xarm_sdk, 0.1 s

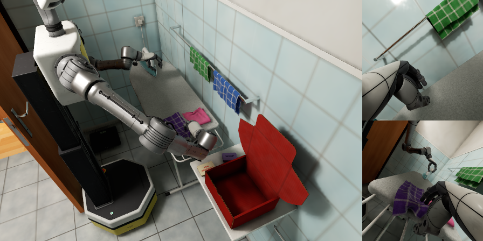R 514 -284 44, 0 42 -91, 1 91 42, 61, tips 12 12 134, 25 90 135, 7 90 135, -11 91 132. L 532 278 159, 37 1 -93, -93 0 -37, 27, tips 15 -29 134, 25 -72 135, 7 -72 135, -11 -73 131. Base. Camera 183 -1079 999, 24 67 -70, 92 -39 -6
right.set_servo_cartesian([514.0, -284.3, 43.8, 155.0, 0.0, 179.6])
right.set_gripper_position(501)
right.move_thumb(12.3, 12.4, 134.3)
right.move_index(25.0, 89.9, 135.3)
right.move_middle(6.8, 89.6, 135.3)
right.move_ring(-11.5, 90.6, 131.6)
left.set_servo_cartesian([532.2, 278.4, 159.0, -158.3, 0.3, -90.0])
left.set_gripper_position(221)
left.move_thumb(15.0, -28.8, 134.5)
left.move_index(24.5, -72.1, 135.4)
left.move_middle(6.7, -71.8, 135.3)
left.move_ring(-11.5, -72.6, 131.4)
base.move(0.0, 0.0, 0.0)

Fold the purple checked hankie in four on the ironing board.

right.set_servo_cartesian([513.9, -278.9, 39.7, 155.0, 0.0, 179.6])
right.set_gripper_position(503)
right.move_thumb(12.4, 12.1, 134.3)
right.move_index(25.0, 89.4, 135.3)
right.move_middle(6.8, 89.5, 135.3)
right.move_ring(-11.5, 91.0, 131.5)
left.set_servo_cartesian([532.2, 278.4, 159.0, -158.3, 0.2, -90.0])
left.set_gripper_position(223)
left.move_thumb(14.8, -29.0, 134.4)
left.move_index(24.6, -72.1, 135.5)
left.move_middle(6.8, -71.7, 135.4)
left.move_ring(-11.5, -73.0, 131.4)
